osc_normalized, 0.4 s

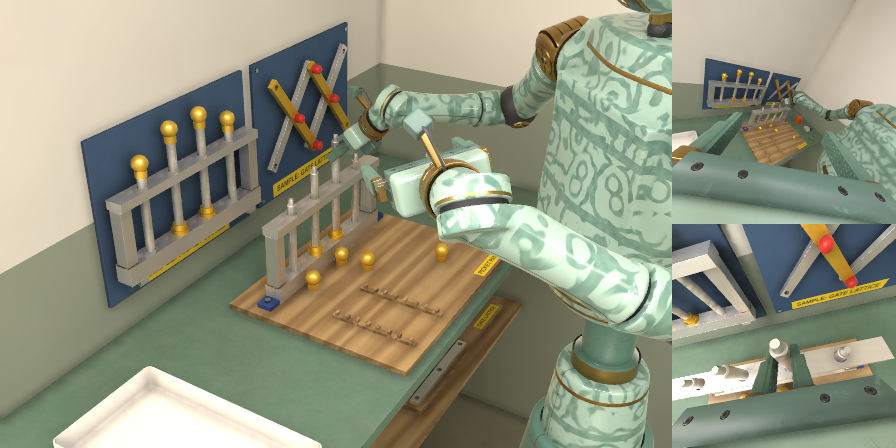R 387 -578 271, 49 -51 -70, -73 -69 0, 18. L 483 203 620, -4 -98 -19, -98 0 20, 110. Base. Camera 806 1083 1057, -21 -84 -49, -97 25 0

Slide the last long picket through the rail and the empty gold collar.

[0.000, -0.002, -0.058, 0.000, 0.000, 0.000, 1.00, 0.000, 0.000, 0.000, 0.000, 0.000, 0.000, -1.00, 0.000, 0.000, 0.000]
